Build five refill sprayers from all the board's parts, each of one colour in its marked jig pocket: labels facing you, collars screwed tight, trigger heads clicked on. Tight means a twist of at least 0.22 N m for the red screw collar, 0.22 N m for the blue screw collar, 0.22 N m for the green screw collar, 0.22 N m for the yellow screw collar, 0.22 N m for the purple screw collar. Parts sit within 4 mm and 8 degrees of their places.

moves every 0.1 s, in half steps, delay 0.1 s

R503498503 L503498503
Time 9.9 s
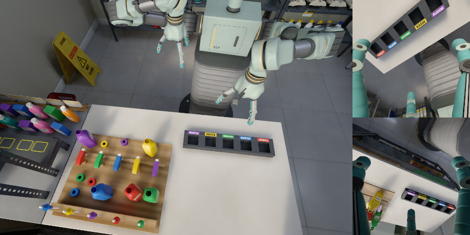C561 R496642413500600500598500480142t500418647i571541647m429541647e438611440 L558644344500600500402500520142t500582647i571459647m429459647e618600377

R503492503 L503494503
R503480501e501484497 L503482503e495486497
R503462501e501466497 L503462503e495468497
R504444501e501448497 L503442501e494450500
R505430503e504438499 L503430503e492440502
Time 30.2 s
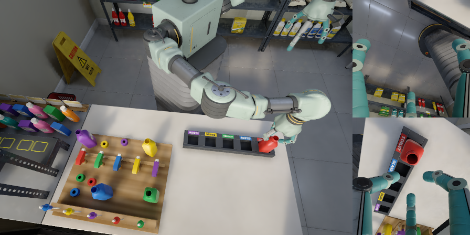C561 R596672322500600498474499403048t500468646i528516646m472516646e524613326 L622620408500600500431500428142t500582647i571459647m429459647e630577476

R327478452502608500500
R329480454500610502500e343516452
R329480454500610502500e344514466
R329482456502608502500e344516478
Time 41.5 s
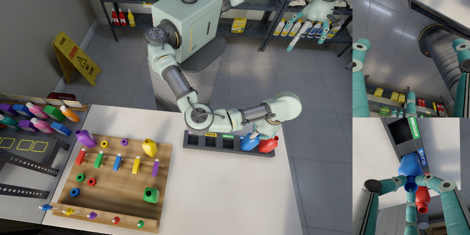C561 R584682327500600500583500556019t500483646i514508645m484509646e515632321 L621620407500600500431500428142t500582647i571459647m429459647e630577476

hold
R498498502
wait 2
Rt500504498i495498498m506497497
R498496502t500499500i499500500m501500500
Rt500498500i501501500m499501500
R498490502t500497500i502501500m498501500
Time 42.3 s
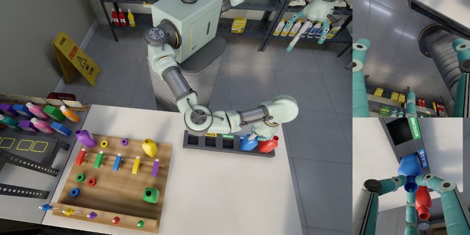C561 R584685327500600500583500556021t500482646i515509646m483509646e514634321 L621619407500600500431500428142t500582647i571459647m429459647e630577476

R496464500t500497500i503502500m497502500
R486432496t500492500i508505500m493504500
R450416477498498500500t500488500i511507500m490506500
R409420457500494500500i510506501m492505501
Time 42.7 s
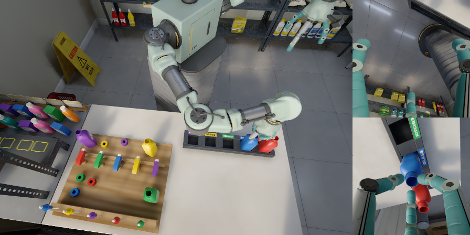C561 R583677326500600500583500556037t500473646i522513646m477513646e513629320 L622620407500600500431500428142t500582647i571459647m429459647e630577476

R371438436500492500500t500494501
R351452426502490500500
R341464420500490500500
R339470420500490500500i501500500
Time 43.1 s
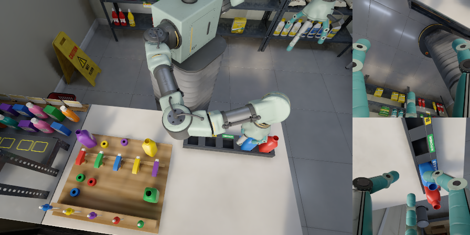C561 R564669317500600499580500560049t500467647i528516647m472516647e498624314 L621619408500600500431500428142t500582647i571459647m429459647e630577476

R339476420500490502500
R341480422500490502500
R339486422502488502500
R339490422500488500500
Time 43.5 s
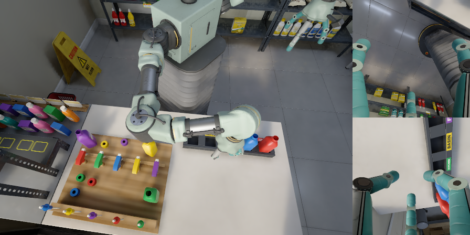C561 R538665303500600499577500564049t500467647i528516647m472516647e472620312 L621619407500600500431500428142t500582647i571459647m429459647e630577476

R339498422500488500500
R339504422500490500500
R339510422500490502500
R341514422500490502500
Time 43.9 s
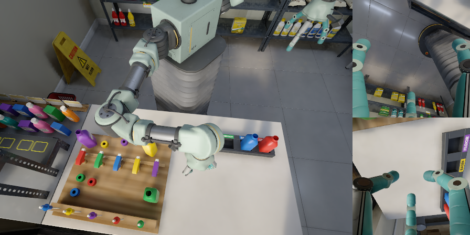C561 R509666288501600500572499570049t500467647i528516647m472516647e445619317 L621619407500600500431500428142t500582647i571459647m429459647e630577476

R341518422500490502500
R343522424500490502500
R349526426498490502500
R361530432498490500500
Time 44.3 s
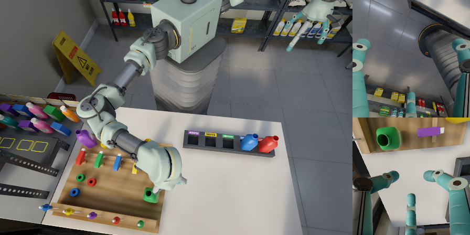C561 R486669276500600501568499573049t500467647i528516647m472516647e434619321 L621619407500600500431500428142t500582647i571459647m429459647e630577475

R395540451
R432548469498496500500
R468538488
R488522498
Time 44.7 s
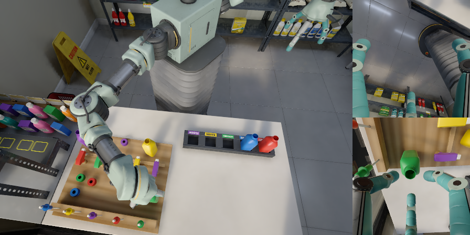C561 R469676268500600500565499576049t500467647i528516647m472516647e427621325 L621619407500600500431500428142t500582647i571459647m429459647e630577475

hold
hold
R500496504
hold
hold
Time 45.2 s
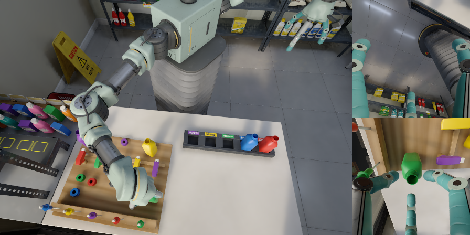C561 R468678268500600500565500576049t500467647i528516647m472516647e427622325 L621619407500600500431500428142t500582647i571459647m429459647e630577476

hold
R504494504
hold
hold
hold
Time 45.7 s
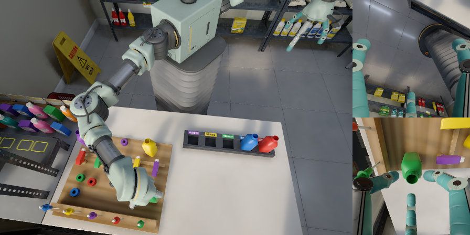C561 R469678268500600500565500576049t500467647i528516647m472516647e427622325 L621619407500600500431500428142t500582647i571459647m429459647e630577475

hold
R502508504500498500500t500509500i492496500m508496500
R502520504502496500500t500513500i489494500m511494500
R502530506t500513500i489494500m511494500
R502530504t500506500i490494500
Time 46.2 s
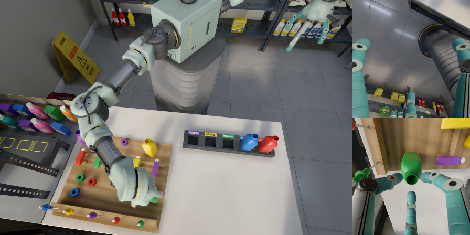C561 R469680268500600500564500577032t500477647i521513647m479512647e427622325 L621619407500600500431500428142t500582647i571459647m429459647e630577475

R500524504t500506500i495497500m505497500
R500516504t500502499i498499499m502498499
Rt500506498i495497497m507496497
Rt500509496i490494494m511494494
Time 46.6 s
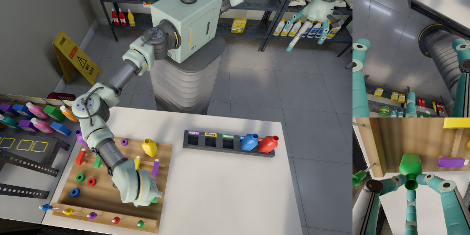C561 R469684268500600501564499577021t500482647i516510647m484509647e427623325 L621619407500600500431500428142t500582647i571459647m429459647e630577475

Rt500510495i488493493m513493493
hold
R498500502
Ri489493494
R500500504
R500500504
hold
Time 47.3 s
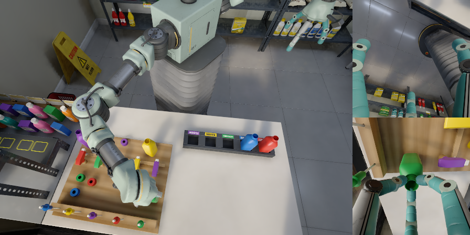C561 R469684268500600501564499577019t500483646i515509646m485509646e427623325 L621619407500600500431500428142t500582647i571459647m429459647e630577475

hold
R502468506
R512440510
R544420531
R579422555
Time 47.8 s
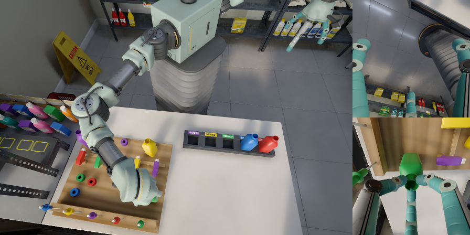C561 R470680268500600501564499577019t500483646i515509646m485509646e427622325 L621619407500600500431500428142t500582647i571459647m429459647e630577475

R611438580
R629454590
R635466594500502502500
R637474596
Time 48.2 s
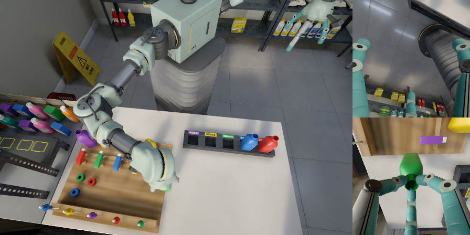C561 R488670280500600500564500577019t500483646i515509646m485509646e431621323 L621619407500600500431500428142t500582647i571459647m429459647e630577476

R639482596
R639490598
R639498598m512495494e603504463
R639502600e612506466
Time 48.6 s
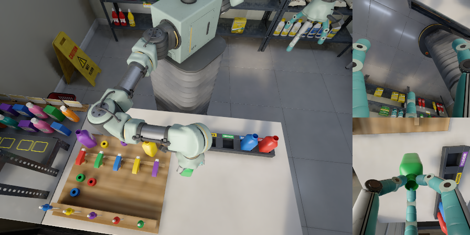C561 R510668295499600500565501576019t500483646i515509646m485509646e443621318 L621619407500600500431500428142t500582647i571459647m429459647e630577475

R639508598500502498500e622508472
R639512598e632516478
R637516598
R637518596
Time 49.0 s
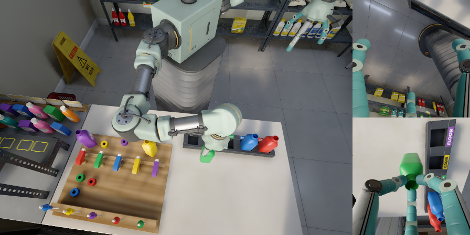C561 R533670311499600500565501576019t500483646i516509646m486510646e461622313 L621620407500600500431500428142t500582647i571459647m429459647e630577475

R631520592
R621520586502502500500
R599516571
R575512557
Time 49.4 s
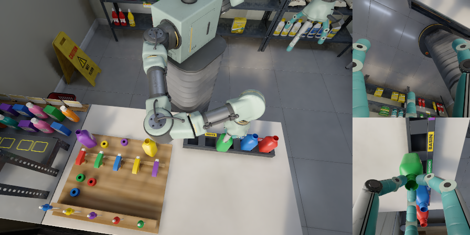C561 R554673325499600500566500575019t500483646i516509646m486510646e484625312 L621620407500600500431500428142t500582647i571459647m429459647e630577475

R546508535i488494495
R520502518
hold
hold
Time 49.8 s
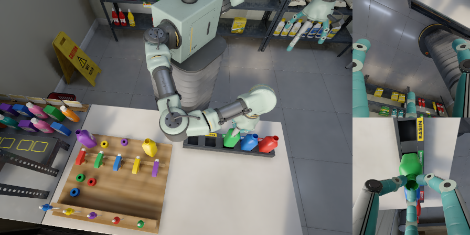C561 R562675331499600501566500575019t500483646i516509646m486510646e495627314 L622620407500600500431500428142t500582647i571459647m429459647e630577476

hold
hold
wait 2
R498498500t501509496i487494493m511493494
hold
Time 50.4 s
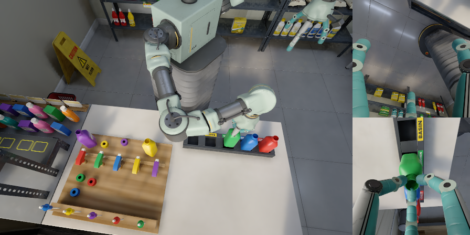C561 R562675331499600501566500575019t500483646i516509646m486510646e495627314 L621620407500600500431500428142t500582647i571459647m429459647e630577476

hold
R498518496502498500500
R500538492506494500500
R500552492
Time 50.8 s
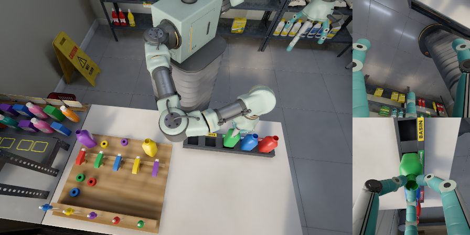C561 R562676330499600501566500575019t500483646i515509646m485509646e495628314 L621619407500600500431500428142t500582647i571459647m429459647e630577476

R500554496
R500538500
hold
R498504502500500500500
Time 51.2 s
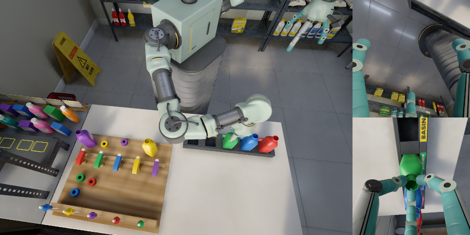C561 R563684329499600504564498577019t500483646i515509646m485509646e494633314 L621620407500600500431500428142t500582647i571459647m429459647e630577476

R498502502t501509497i489494495m512495495
hold
hold
Rt500504498i494497497m506497497
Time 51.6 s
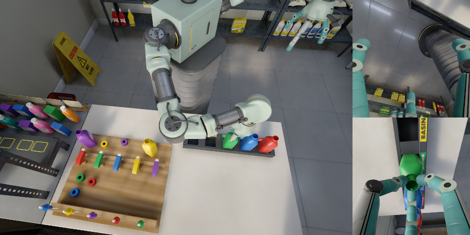C561 R563684329499600504564498577019t500484646i516510646m486510646e494633314 L621619408500600500431500428142t500582647i571459647m429459647e630577476

R498500502t500499500i499500500m500499500
Rt500498500i501500500m498500500
R498494502t500497500i502501500m497501500
R496466502t500496500i503502500m497502500
R490432502t500491500i507504500m493504500
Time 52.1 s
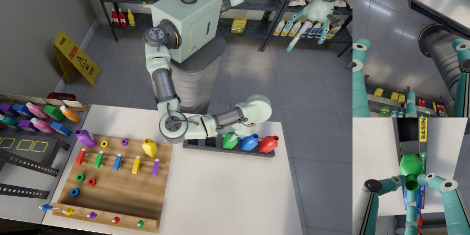C561 R563684329499600504564498577023t500482646i518511646m484510646e494633314 L621620407500600500431500428142t500582647i571459647m429459647e630577475

R460402499t500487500i510506500m489506500
R422394497
R378414494498502500500
R346444492
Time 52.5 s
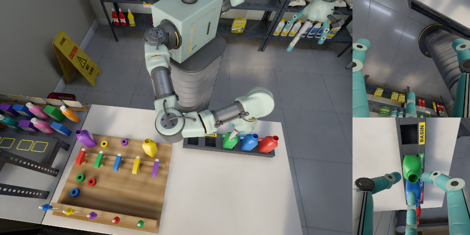C561 R558672329499600503564498577045t500469646i526516646m475516646e490626313 L622620407500600500431500428142t500582647i571459647m429459647e630577476

R328472490498502500500i501500500
R322488488500502500500
R322502488498504500500
R322512488
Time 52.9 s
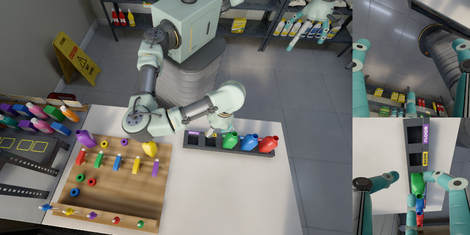C561 R532665327500600502565498576049t500468646i528517646m472517646e465622312 L621619407500600500431500428142t500582647i571459647m429459647e630577476

R324520490
R324526492498502502500
R326532492498502500500
R326538492498502500500
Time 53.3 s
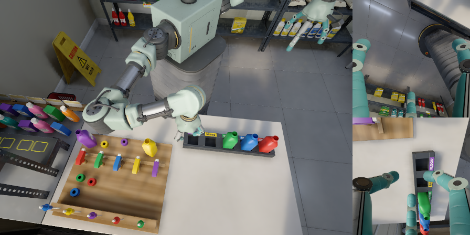C561 R503668324500600501566499575049t500468646i528516646m472517646e434622321 L621619407500600500431500428142t500582647i571459647m429459647e630577475

R334540490498502500500
R346538492
R372532492498502500500
R400524497
